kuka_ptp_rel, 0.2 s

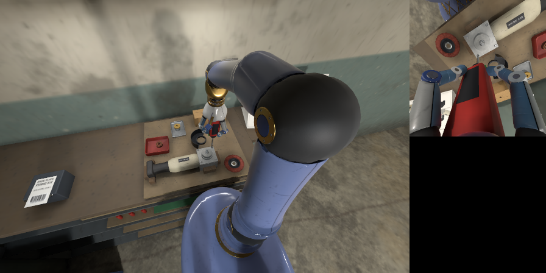R joints 4 1 2 115 0 63 -31, 411 -8 211, 1 1 -100, 87 49 1, 40, tips 0 -31 145, 22 13 146, -24 14 146. Torso joints 580. Base. Head -14 52. Camera 11 132 698, 60 -15 -78, -25 -97 0

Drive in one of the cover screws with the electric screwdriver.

PTP_REL {A1 0.00, A2 -0.01, A3 0.00, A4 0.05, A5 0.00, A6 -0.04, A7 0.01}
GRIP(25.2)
SET_index({index_x 0.8, index_y -0.9, index_z -0.6})
SET_middle({middle_x 0.4, middle_y 1.3, middle_z 0.0})
